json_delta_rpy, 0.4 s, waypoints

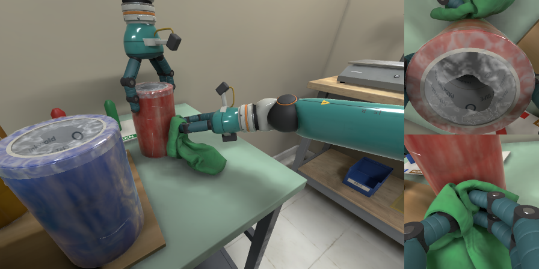R 564 35 79, 34 90 -27, 89 -40 -24, 0, tips 0 -10 144, 12 5 145, -12 5 145. L 586 102 146, 0 0 -100, -89 46 0, 98, tips 0 57 146, 12 -57 146, -12 -58 147. Base. Head -2 30. Camera 198 -3 264, 87 -3 -50, -3 -100 0

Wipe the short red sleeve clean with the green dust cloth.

{"right": {"position": {"x": 0.8, "y": 1.1, "z": 35.2}, "rotation": {"roll": 0.1, "pitch": 0.0, "yaw": 0.0}, "thumb": {"thumb_x": 0.0, "thumb_y": 26.7, "thumb_z": -16.4}, "index": {"index_x": 0.0, "index_y": -19.4, "index_z": -10.9}, "middle": {"middle_x": 0.0, "middle_y": -21.6, "middle_z": -11.5}}, "left": {"position": {"x": -1.1, "y": -0.9, "z": -2.5}, "rotation": {"roll": 0.0, "pitch": 0.5, "yaw": 5.5}, "grip": 0.66, "thumb": {"thumb_x": 0.0, "thumb_y": -33.1, "thumb_z": -1.9}, "index": {"index_x": 0.0, "index_y": 28.5, "index_z": -0.8}, "middle": {"middle_x": 0.0, "middle_y": 27.5, "middle_z": 0.2}}, "base": {"forward": -0.8, "left": 0.3, "turn_left": 0.0}, "head": {"pan": 0.0, "tilt": -0.3}}
